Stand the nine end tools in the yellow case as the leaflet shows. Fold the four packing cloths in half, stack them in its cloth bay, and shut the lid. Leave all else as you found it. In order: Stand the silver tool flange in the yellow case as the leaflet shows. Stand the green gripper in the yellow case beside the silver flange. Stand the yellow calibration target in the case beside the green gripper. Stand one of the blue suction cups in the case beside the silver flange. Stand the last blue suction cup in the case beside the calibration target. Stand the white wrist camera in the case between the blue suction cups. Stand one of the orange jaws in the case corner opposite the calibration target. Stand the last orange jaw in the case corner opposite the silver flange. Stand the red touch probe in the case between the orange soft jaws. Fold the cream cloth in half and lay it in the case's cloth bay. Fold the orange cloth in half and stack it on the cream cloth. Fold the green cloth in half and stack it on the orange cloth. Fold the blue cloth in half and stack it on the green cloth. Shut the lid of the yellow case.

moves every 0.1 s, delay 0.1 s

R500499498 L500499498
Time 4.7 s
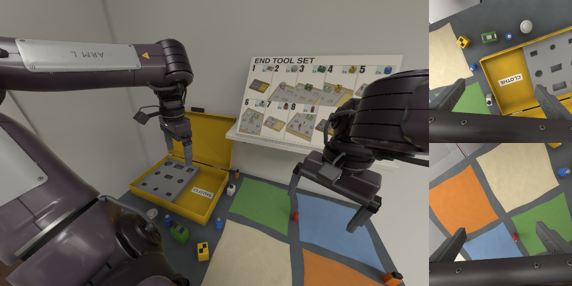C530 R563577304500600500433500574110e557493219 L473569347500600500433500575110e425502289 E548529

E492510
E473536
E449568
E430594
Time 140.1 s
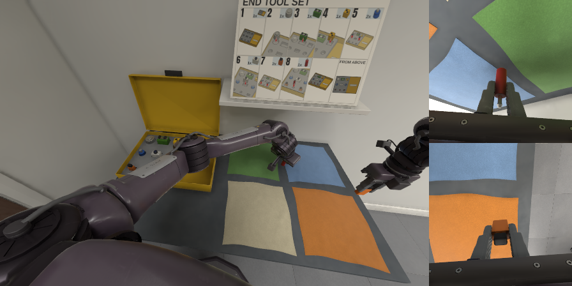C545 R639625312500600500600500493025e623539241 L589640358542585532440499580017e485579315 E522545

R468498504500503501500e495492507 L481470492499502500500
R467498505500504500500 L474475490500503500500
R467498505500504500500 L470481490500503500500
R467499504500504500500 L466486490500504500500e470501510
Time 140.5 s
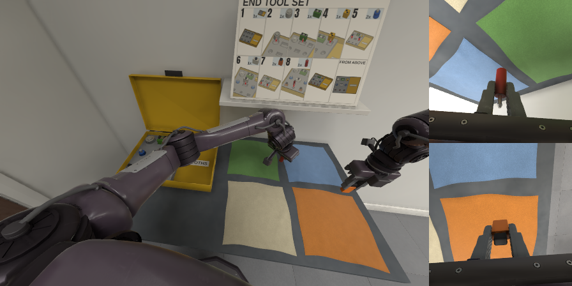C545 R625624314500600500599500487025e623537242 L580627354543585531442500582017e477577320 E522545

R467499504500504500500e492493512 L465488490500504500500
R467499505500504500500e491491513 L464492491499504500500
R467498505500504500500 L463494493499504500500
R467499505500504500500 L462496494500504500500
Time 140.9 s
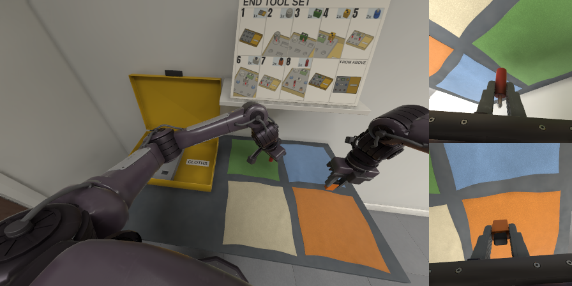C545 R611624317500600500598500481025e620534245 L565622350545585528447500585017e463579323 E522545

R468499505500504500500 L463497494500504500500e463494504
R467499505500503500500e490498515 L463497495500504500500e462488504
R467499505500504500500e487492516 L462497495500504500500e461487501
R467498505500504500500e487493516 L462497495499504500500e462491497
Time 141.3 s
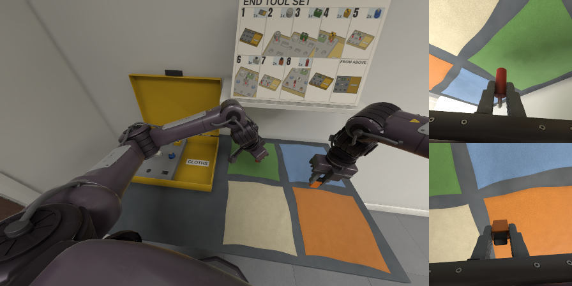C545 R597624319501600500597499476025e617534250 L549621348547585526452500588017e446577324 E522545

R468499505500504500500e488498516 L462497496499504500500
R468499505500504501500 L463498496500504500500
R468499505500504501500 L463498496500504500500
R468499505501504500500 L463497496500504500500
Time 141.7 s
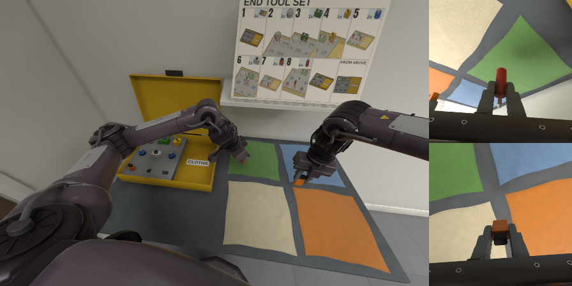C545 R583624322500600500595500469025e613532256 L533620346549585522458500591017e429574322 E522545

R469500505501504500500 L463498496500504500500
R468499505500504500500e481494517 L463498497500504501500
R468499505500504500500e477491518 L464498497500504501500
R469499505500504500500e479496517 L463498498500504500500
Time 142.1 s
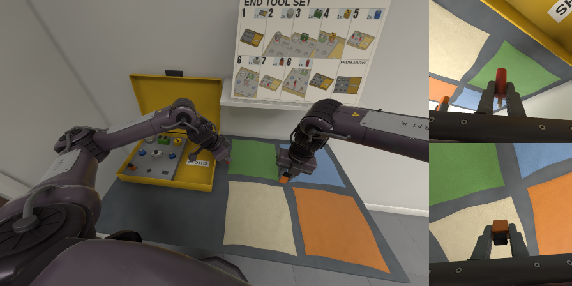C545 R569624324500600500593500463025e606531263 L516620345549585519463500593017e413572315 E522545

R469499505500505500500 L463498498500504500500
R469499505501505500500 L464498499500504500500
R470500505501504500500 L464499499500504500500
R470500505500504501500 L464499499500504500500
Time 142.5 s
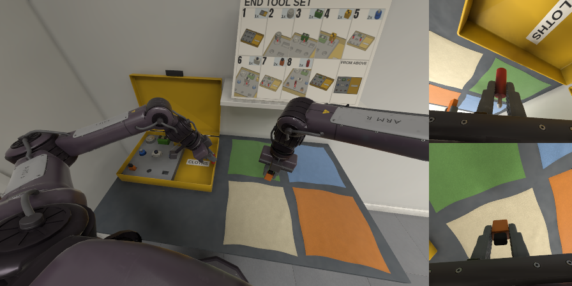C545 R555624327501600501590500457025e598531270 L500619345551585516469500595017e400567305 E522545

R469499505500504501500 L464499500500504500500
R468499505500504500500e472495513 L464499501500504500500
R469500505500505500500e470493512 L463499501500503500500
R470499505501505500500 L463498501500503500500
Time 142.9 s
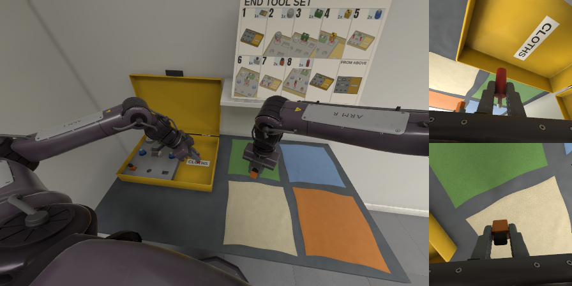C545 R541624330500600500587500451025e589531276 L484619345552585513475500597017e389560293 E522545

R471499504500504500500 L466499501500504500500
R475499504500504500500 L471499502500503500500
R479499504 L476499502500502500500
R486500502501502500500 L483499501500502501500
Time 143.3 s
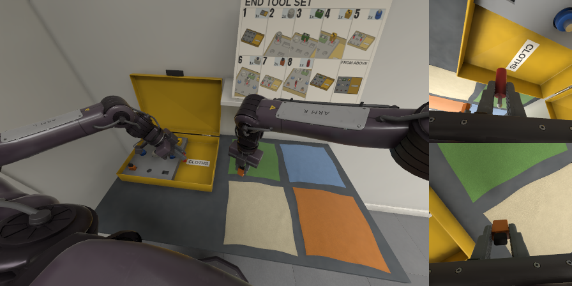C545 R530624332501600500584500446025e578531280 L471619346552584511479500598017e384553284 E522545

R492500500500502500500 L489499500
R497499499
hold
hold
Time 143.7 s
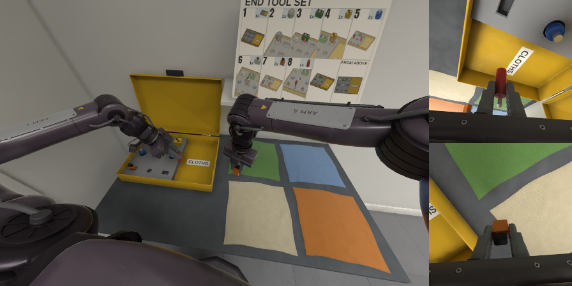C545 R525624333501600500583499444025e574532281 L466619347552585510481500598017e383551281 E522545

hold
hold
L500499499
R502499499 L501500499
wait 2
L501499498
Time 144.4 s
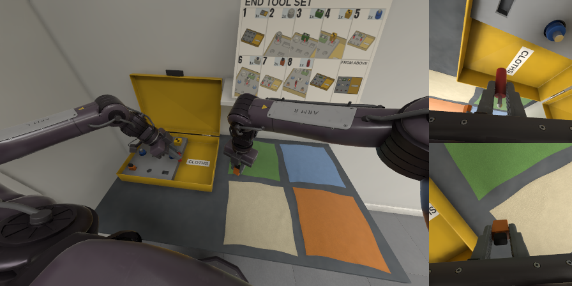C545 R526624333501600500583500444025e575532281 L466619347552585510481500598017e383551282 E522545

hold
hold
B500502504
R501500499 B501506515
B502513530
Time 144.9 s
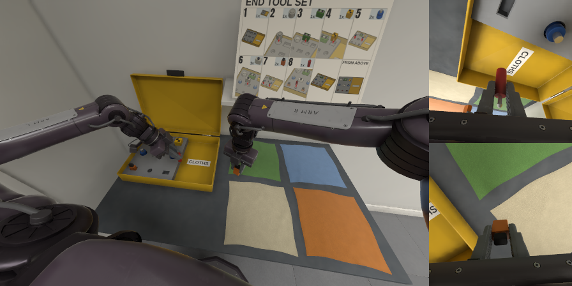C545 R526624333500600500583500444025e575532281 L466619347552585510481500598017e383551282 E522545

L498500500500500499500 B503520545
B503525556
R498499499 B504528565
B504530569
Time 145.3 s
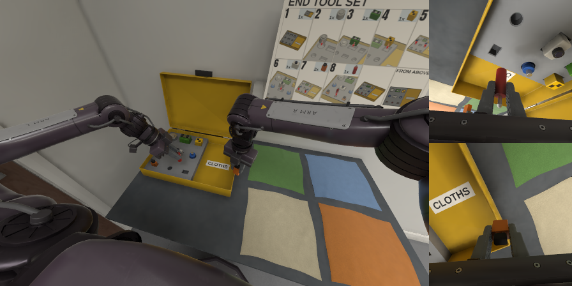C545 R525624333500600500583500444025e577532278 L465619347552585510481500598017e386551283 E522545

B503530569
B503529564
B503525557
B502520547
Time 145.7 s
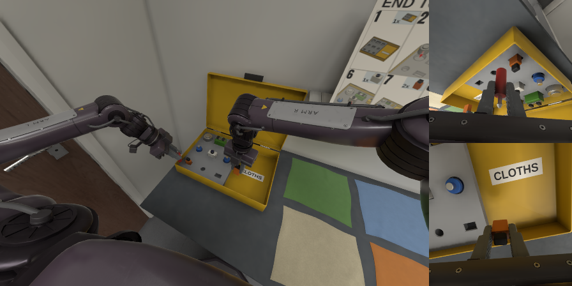C545 R526624333501600500583499444025e578532278 L466619347553584510481500598017e386551283 E522545

B502514533
B501507517
hold
hold
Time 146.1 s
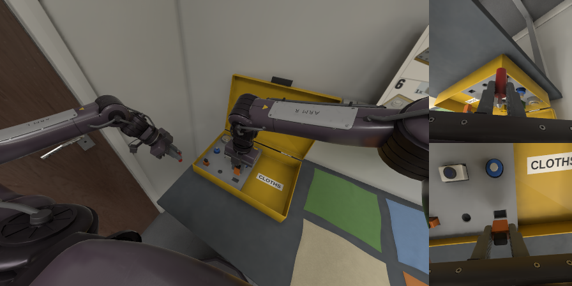C545 R527624333501600500583499444025e576532281 L467619347553584510481501598017e385551281 E522545

hold
hold
hold
L499499499
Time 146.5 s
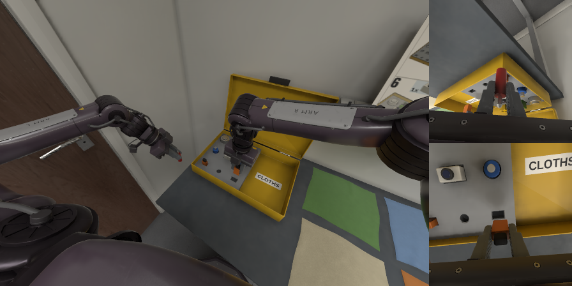C545 R526624333500600500583500444025e574532281 L466619347552585510481500598017e383551282 E522545

hold
hold
hold
hold
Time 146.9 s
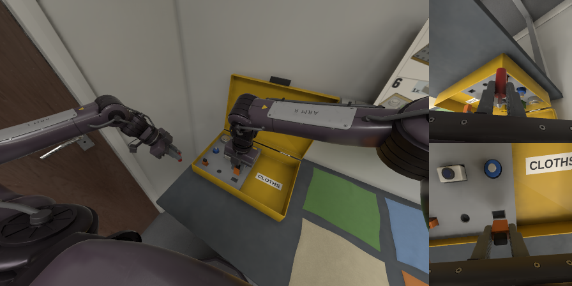C545 R526624333501600500583500444025e575532281 L466619347552585510481500598017e383551281 E522545

E492502
E468506
E435513
E406518
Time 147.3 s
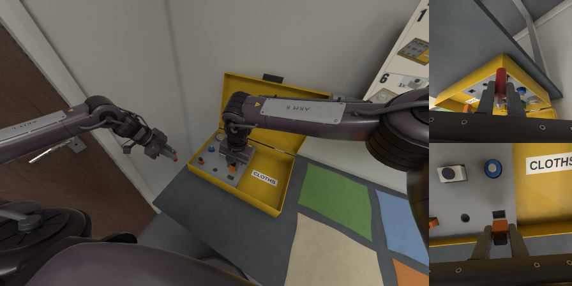C546 R518624335501600500587499450025e571532286 L457619344552585514474500597017e380551273 E518546

E390521
E394520
E417516
E450509
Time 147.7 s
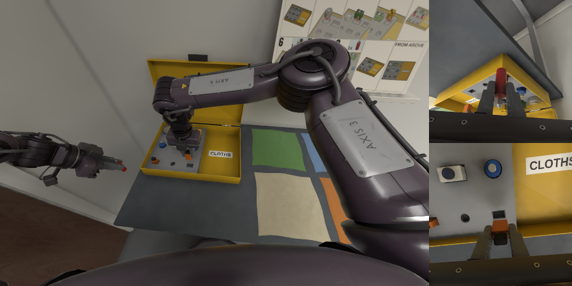C551 R471622332501600500600500493025e539530311 L412617314541585535435500576017e373549216 E492551

hold
hold
hold
hold
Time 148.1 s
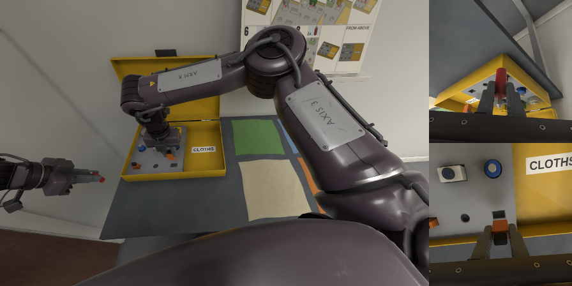C552 R459622328500600500600500505025e529529315 L402617303536585539426500567017e376549201 E485552

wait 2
R501501499
R501503499
R500506499
R500508499
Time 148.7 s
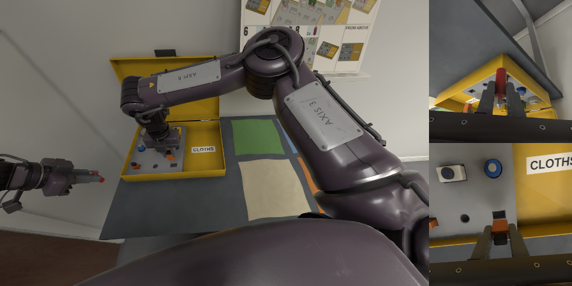C552 R459622328500600500600500505025e529530315 L402617303536585539426500567017e376549200 E485552

R500509499500499501500
R500510499
R501511499
R501511499
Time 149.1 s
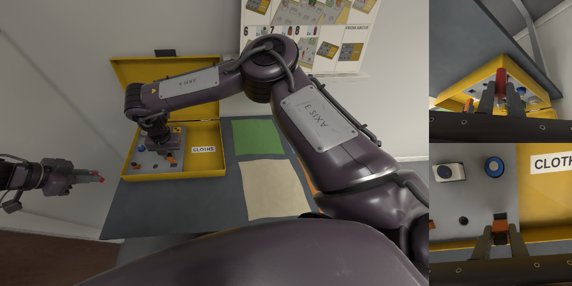C552 R458627327500600500600500506025e528532316 L402617303536585539426500567017e376549200 E485552

R501510499
R501511499
R501511499
R501511500
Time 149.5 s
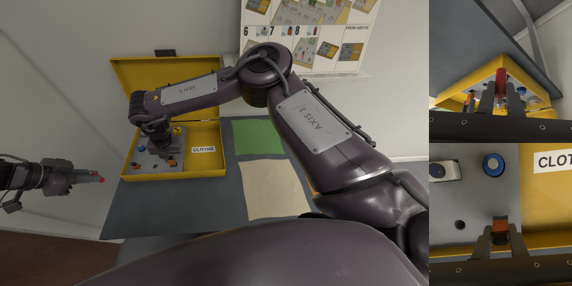C552 R458632327500600500600500506025e527536316 L402617303536585539426500567017e376549200 E485552

R501510500
R501510499
R501509499
R501507499
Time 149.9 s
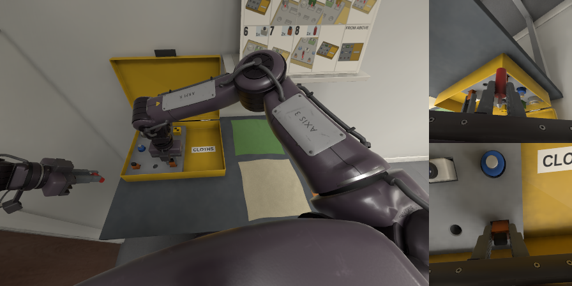C552 R458638328500600500600500506025e526539317 L402617303536585539426500567017e376549200 E485552

R501505499
R502503499
hold
hold
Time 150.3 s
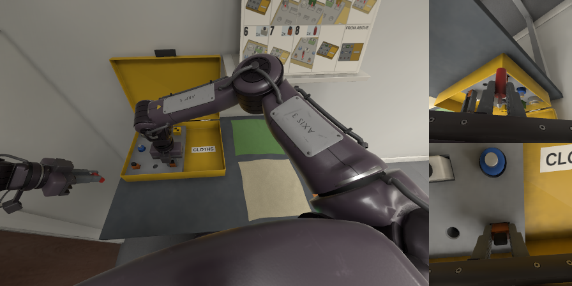C552 R458640327500600500600500506025e526540317 L402617303536585539426500567017e376549200 E485552

hold
R501499499500500500517
hold
hold
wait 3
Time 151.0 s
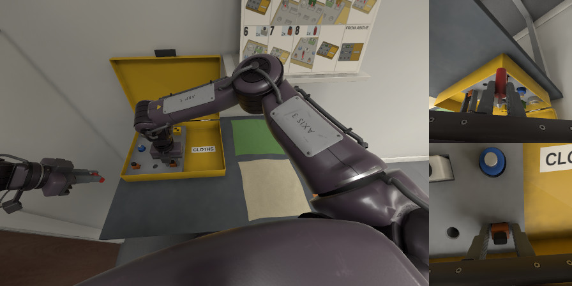C552 R458640327500600500600500506036e526540317 L402617303536585539426500567017e376549200 E485552

hold
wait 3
R501494500
R501487500
R501478499
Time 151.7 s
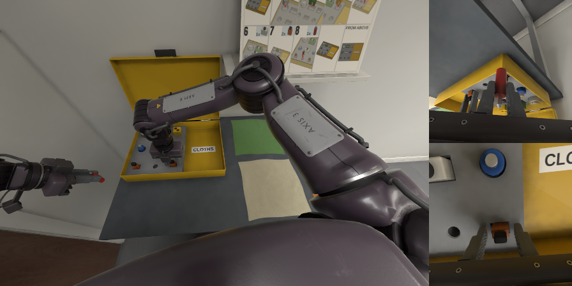C552 R458638328500600500600500506042e526540317 L402617303536585539426500567017e376549200 E485552

R503473498
R511472497500504500500
R521475496500509500500
R528482495499513500500e524487505
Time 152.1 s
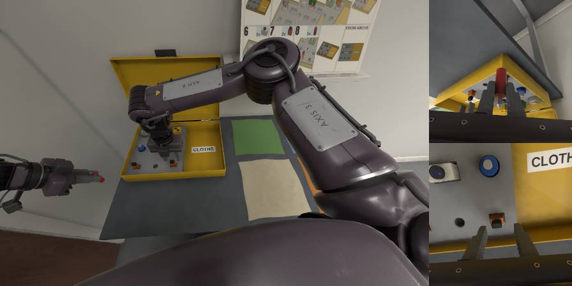C552 R461627327500600500600500502042e530534317 L402617303536585539426500567017e376549200 E485552

R531488495499514500500e525482502
R532494494500515499500
R530497493500515499500 L501499499
R530499493500515500500 L504499501
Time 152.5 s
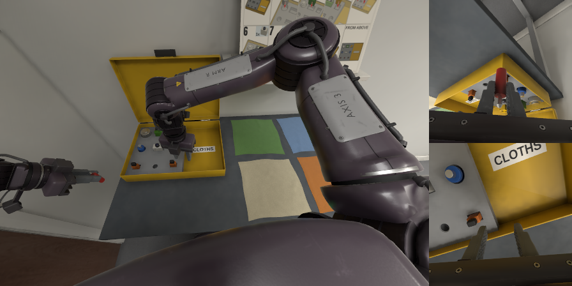C552 R472623325500600500598500483042e542528319 L402617303536585539426500567017e376549200 E485552

R529499494500515500500 L508499504
R529499494500514500500 L512499508
R528500494500514500500e523495499 L515500511
R527500494500515500500e521491497 L519501513
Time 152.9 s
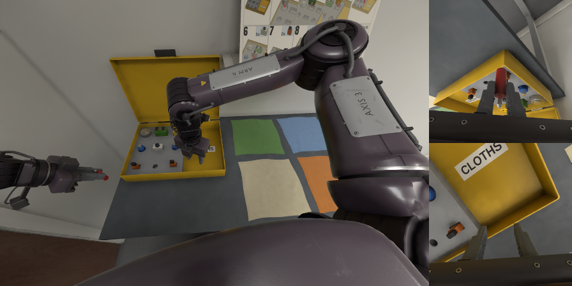C552 R486622322500600500591500458042e554529321 L406617305536585539426500567017e375550203 E485552

R527499493499515500500e522494497 L521501513
R527499493499515500500e523500498 L521502514
R527500494500515500500e524503498 L522503514
R526500494500514500500e523502497 L522503514
